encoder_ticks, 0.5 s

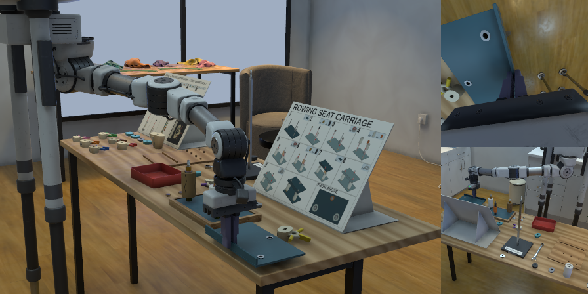R joints 62 85 99 37 87 81 -8, 360 -687 38, 2 1 -100, -100 2 -2, 5. Torso joints 595. Base. Camera -299 -1731 539, 51 83 -23, 85 -52 0
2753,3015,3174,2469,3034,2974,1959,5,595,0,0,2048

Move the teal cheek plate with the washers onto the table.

2765,2994,3182,2447,3043,2954,1966,0,595,0,0,2048
